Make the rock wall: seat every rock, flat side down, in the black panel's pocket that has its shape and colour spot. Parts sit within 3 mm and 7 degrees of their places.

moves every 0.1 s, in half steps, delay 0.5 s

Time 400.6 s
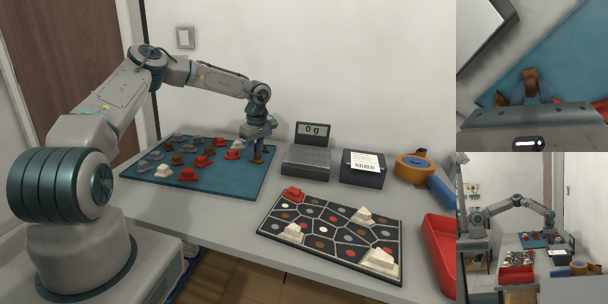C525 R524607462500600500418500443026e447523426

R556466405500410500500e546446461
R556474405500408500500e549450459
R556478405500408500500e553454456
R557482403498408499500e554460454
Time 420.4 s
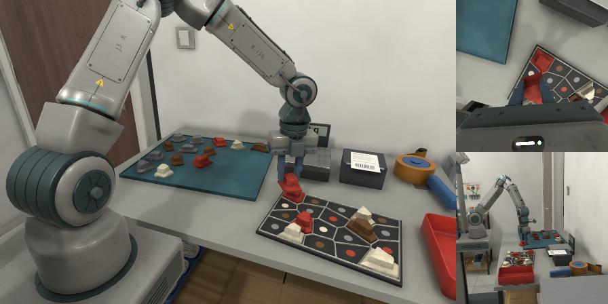C525 R541592396499600499599501513031e467481391

R511514494
hold
hold
hold
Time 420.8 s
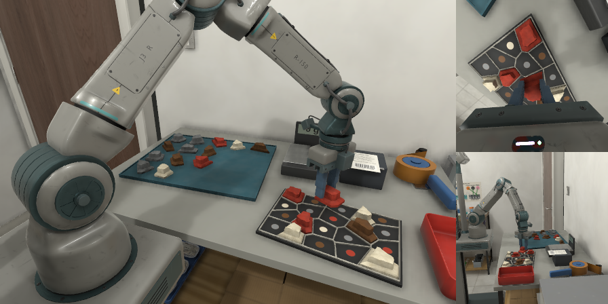C525 R560596385499600499582501557031e485487384

R497512501e501510512
R497526501e507516514
R499536502e513518510
R500534500
R500530500
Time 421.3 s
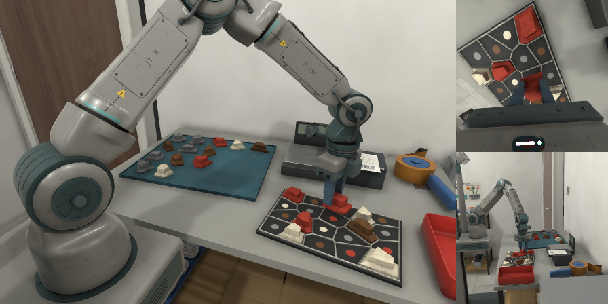C525 R562598383500600500579500562031e490489382

R500522500
R500516500
R499510497
hold
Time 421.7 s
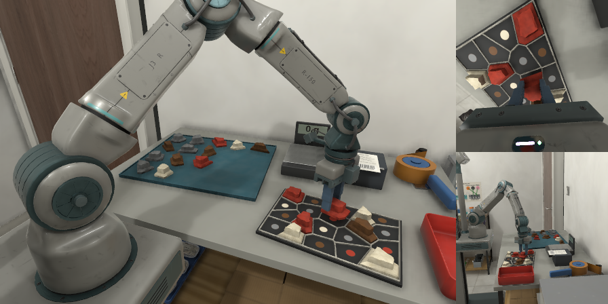C525 R562604384500600500579500562031e491492384

R500500500
hold
hold
R500500500500500500512
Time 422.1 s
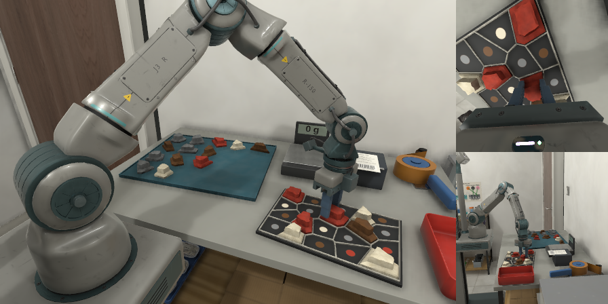C525 R562608384500600500579500562031e493494384

hold
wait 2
R500494500
R500482500
R497464507500498500500
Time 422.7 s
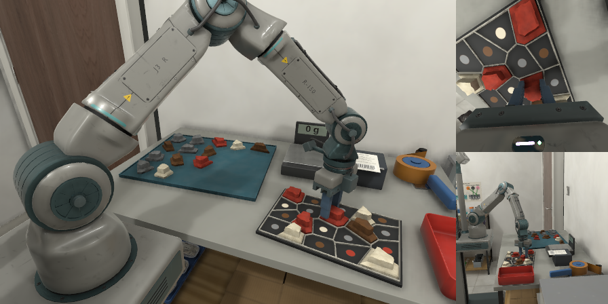C525 R562608384500600500579500562032e493494384

R494452519
R486450546500494500500
R476458583500490500500
R466468614498486499500e455498541
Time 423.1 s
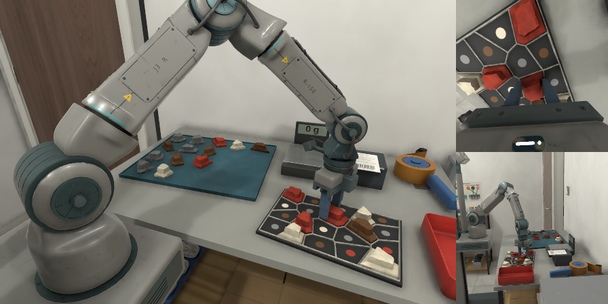C525 R562608384500600500579500562043e493494384

R459476631497486501500e456508550
R458482639499484502500e462516551
R459488641500484500500e467522549
R459492641500484500500e472528549
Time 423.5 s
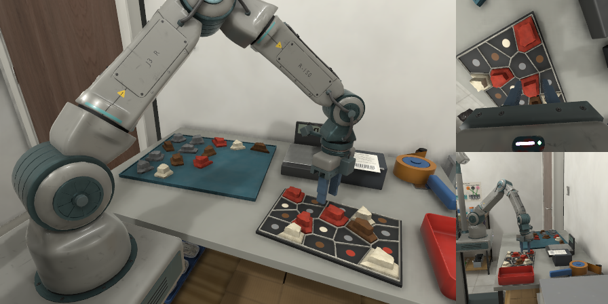C525 R560597393500600500576500565043e487489386

R456496642500484500500e476534548
R457500641502482501500e482544551
R457504641502482501500
R457508641500484500500
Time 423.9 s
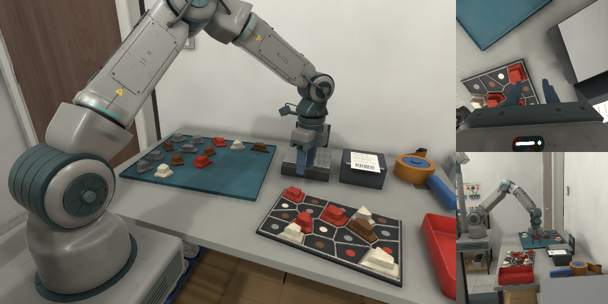C525 R553593417500600499569501572043e480491393

R459512641500484500500
R461520631500484500500
R464528620502486501500
R472532591502490501500
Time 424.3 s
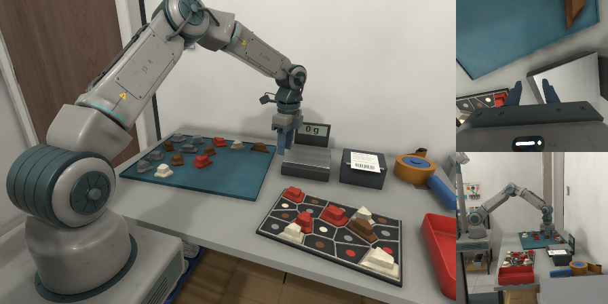C525 R544593446500600499560501580043e475498404

R484532556502494501500
R496524524
hold
hold
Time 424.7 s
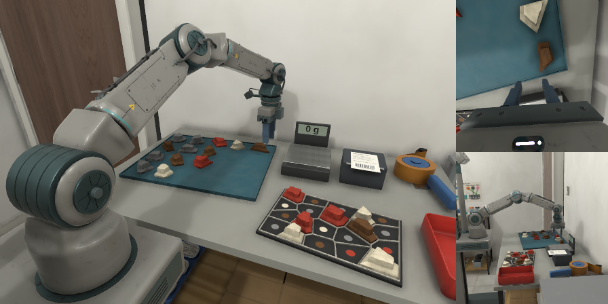C525 R536596474500600498551502586043e475513414

R500500500
hold
R500504500
R500512500
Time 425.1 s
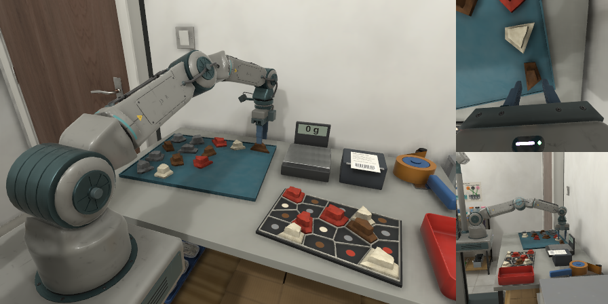C525 R533602485500600499547501588043e477528419

R500522500
R499530502
R500528500
R500520500
R500510500
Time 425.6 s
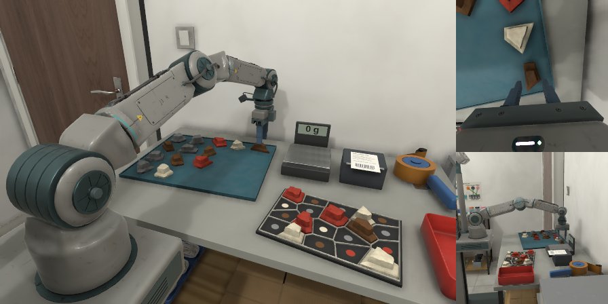C525 R533602485500600499547501588043e477528419

hold
hold
hold
R500500500500500500460
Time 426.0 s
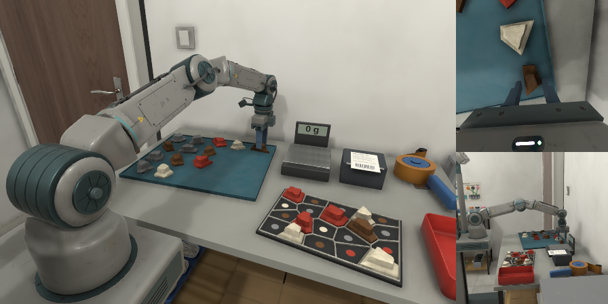C525 R532607485500600499547501588043e478530419

R500500500500500500460
R500500500500500500468
hold
hold
hold
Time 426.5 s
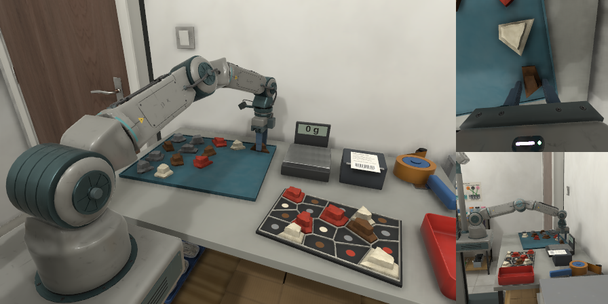C525 R532608485500600499547501588043e478531420

R500490500
R503474497500504500500
R510454483500516500500
R521442463500532500500e491448485
R537442438500552500500e491438481
R548450418500570500500
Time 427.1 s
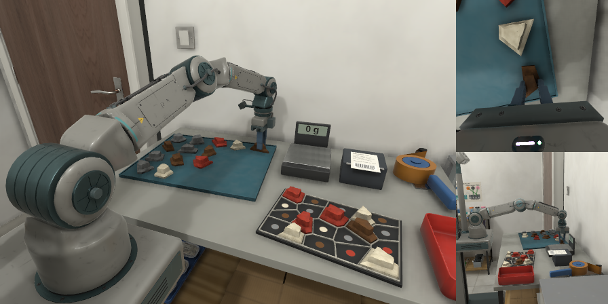C525 R532608485500600499547501588024e478531420

R555460406498580499500
R557466403498584499500
R558474401498586499500
R558478401500586500500
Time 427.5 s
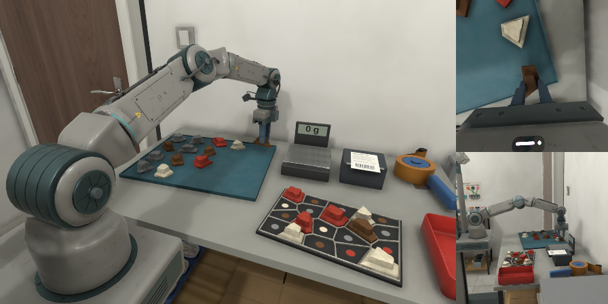C525 R535599480500600499561501580024e477524418

R558482401500586500500e513480482
R560484400500586500500
R560488400499586502500
R560490400500586500500
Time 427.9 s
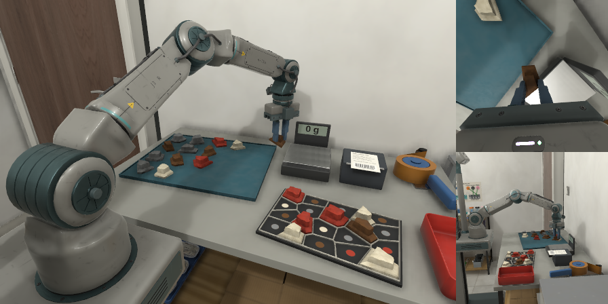C525 R546591461500600499594500534024e477512412

R558494399500586500500
R558496401498586499500e530506483
R558500399498586499500e536514483
R558502399500586500500e539516480
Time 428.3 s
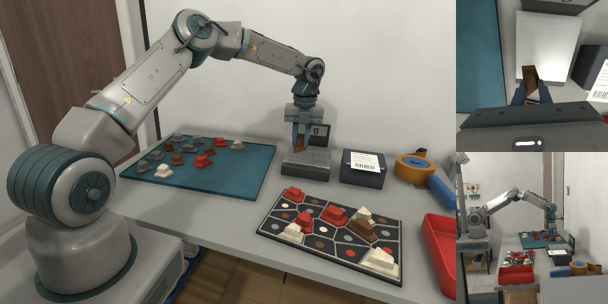C525 R558588440500600500596500472024e479507408

R557506398500586500500e544520476
R558508399500586500500e547524473
R558516399500586500500
R558520401501584498500
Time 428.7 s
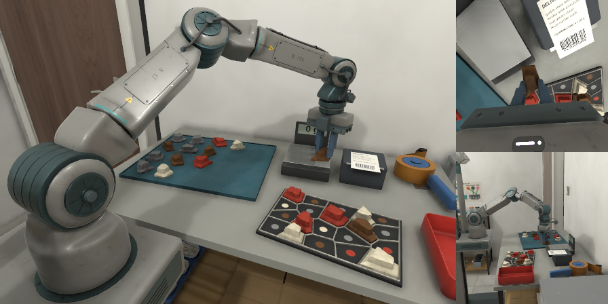C525 R572586417500600499556500417024e488507402

R550532408500578500500
R542538425500566500500
R528540451500544500500
R514534473501522498500
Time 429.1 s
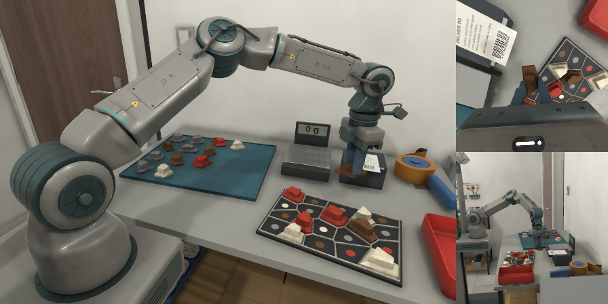C525 R582588399499600500505500400024e495511398

R504520491
hold
R499500502500500500500
hold
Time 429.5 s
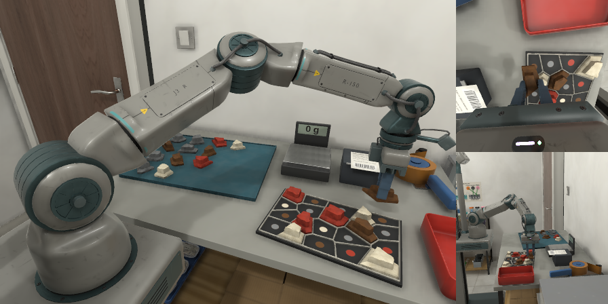C525 R592595381499600500454500411024e505517391

R499500502
R500510500e501512507
R500524500e503518508
R500532500
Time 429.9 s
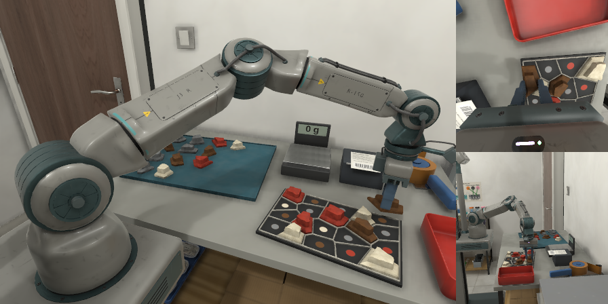C525 R593598379500600500450500414024e508520390

R500534500
R498530499
R500524500
R500514500
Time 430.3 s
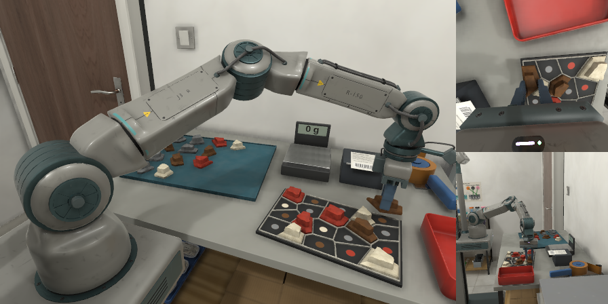C525 R593600379500600500450500414024e508521391

R500508500
hold
hold
R500500500
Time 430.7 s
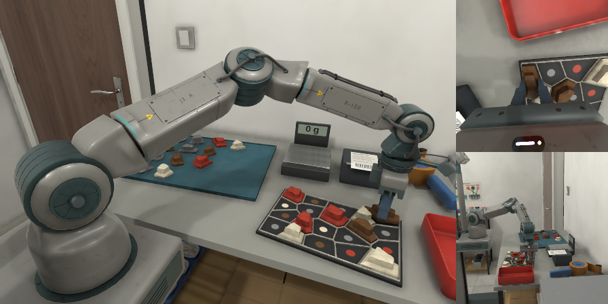C525 R593606379500600500449500414024e509524391

hold
R500500500500502500533
hold
R500500500500500500500
hold
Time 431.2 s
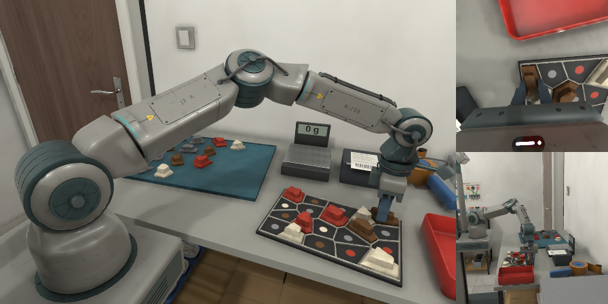C525 R593608379500600500450500414024e509525391

R500498500
R500488500
R498476499
R491462505500498500500
R479456513500494500500
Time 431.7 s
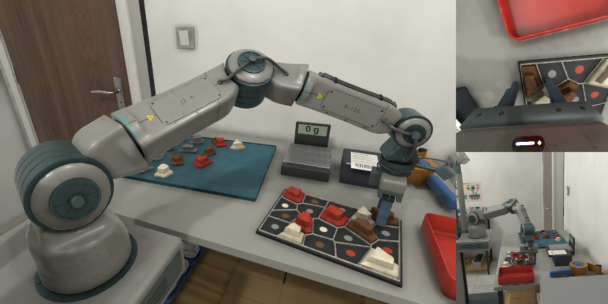C525 R593608379500600500449500414057e509525391

R455456532500484500500
R428464549500476500500e434450545
R405472565499468502500
R391478572497464501500
